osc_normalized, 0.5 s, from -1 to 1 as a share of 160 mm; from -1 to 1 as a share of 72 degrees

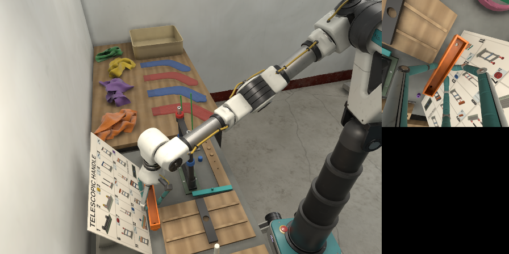R 718 32 119, 16 3 -99, 98 15 16, 35, tips 0 -29 199, 16 14 198, -17 14 197. Base. Camera 610 594 951, -6 -76 -65, -100 10 -2

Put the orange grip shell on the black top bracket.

[0.001, 0.002, 0.011, 0.000, 0.000, 0.000, 0.77, 0.000, 0.000, 0.000, 0.000, 0.000, 0.000, 0.000, 0.000, 0.000, 0.000, 0.000, 0.000]
